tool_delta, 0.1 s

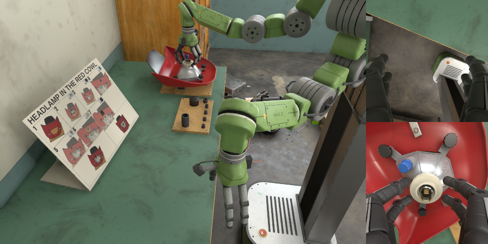R 14 630 1307, 0 100 0, 86 0 -51, 55, tips 19 -36 146, 18 35 146, -18 35 146, -18 -35 146. L 102 605 462, 0 100 0, -20 0 98, 126, tips 18 74 147, 18 -74 147, -18 -74 147, -18 74 147. Base. Camera 730, -1 61 79, 100 2 0

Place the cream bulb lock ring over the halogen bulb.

R500500500500500494501t500500501i500501501m500501501r500499501 L500500500 B500500500
